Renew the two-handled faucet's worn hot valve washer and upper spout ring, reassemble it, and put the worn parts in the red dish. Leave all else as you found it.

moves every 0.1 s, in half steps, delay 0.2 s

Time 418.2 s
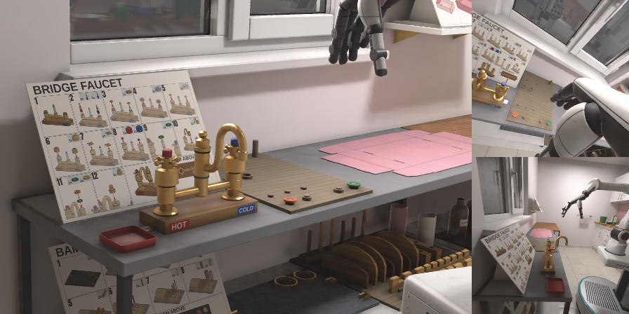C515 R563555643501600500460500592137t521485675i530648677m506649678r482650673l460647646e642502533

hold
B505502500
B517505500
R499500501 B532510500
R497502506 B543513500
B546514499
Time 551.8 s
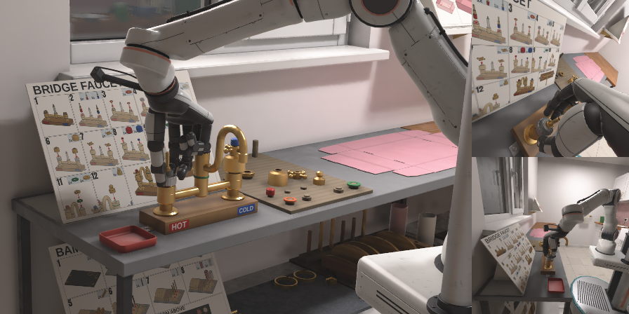C515 R470613629500600500539500592042t521535677i533597678m509597678r486557594l469555585e559518578

Rt500499500i500495500m500495500
R503500500500498500500t500499500i500494500m500495500
R500502500500486500500m500495500
R499502499500470500500i499500500m500495500
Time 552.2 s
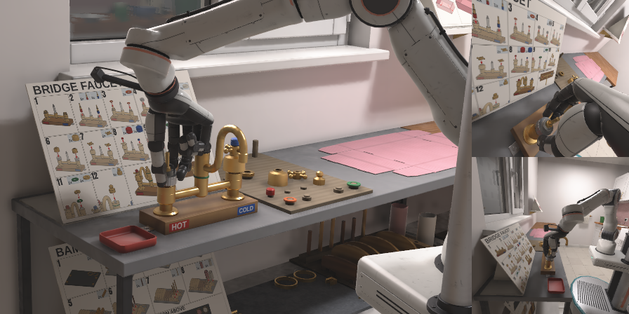C515 R471613629500600500539500592036t522535677i534591678m509592678r486557594l469555585e559518578

R500500497499452501500m500495500
R500496497500442503500m500495500
R501496499500436503500t500505499i500495499m500499499r500500499
R500496497500434503500t500510498i500493498m499498498r500501496l501501497
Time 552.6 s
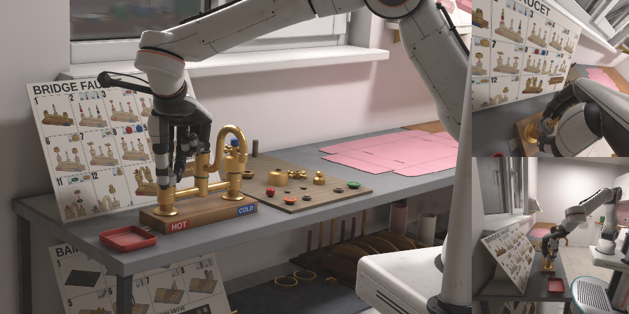C515 R470614629501600500507500600034t522535677i533592679m509586678r486557594l470555585e567513577

R499496499500432503500t501514497i499491498m499496498r500500496l501501496
R500494497500434503500i499491498m500495498r500500496
R500494497500434503500r500500496l501501496
R500494497500436503500r500500496
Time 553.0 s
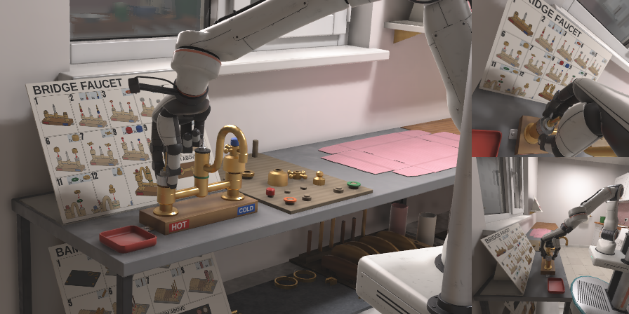C515 R470614630501600500459501591030t521538676i534591679m509587678r486557590l470556581e579507577

R500494497498444504500t502510498i498490497m500494498r500501496l501501497
R502494496497454503500r499501496l500501497
R502494496497458503500
R502494496499460501500r499501496l500501497
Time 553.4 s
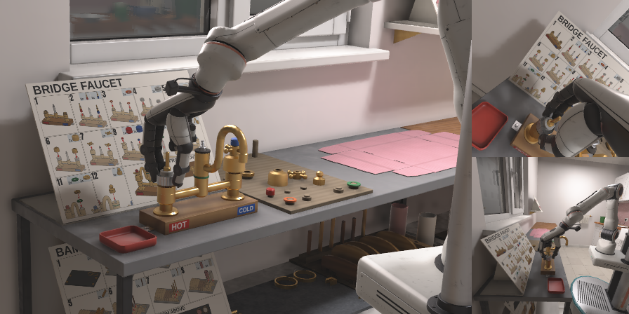C515 R470614630501600500428501569030t521539676i534592679m509587678r486558585l470557577e584505578

R503494494500464503500
R503496494497466503500l500501497
R503494494497466503500r500502498
R503494494499464501500
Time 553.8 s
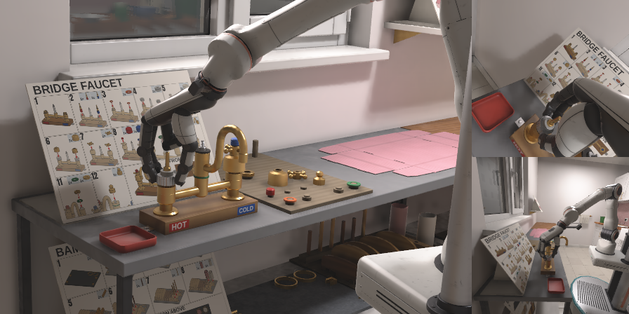C515 R470614630501600501410500543030t521539676i534592679m509587678r486559581l469559573e586505581

R503494494499464501500
R503494494497464500500
R503494494497462500500
R503494494496454501500
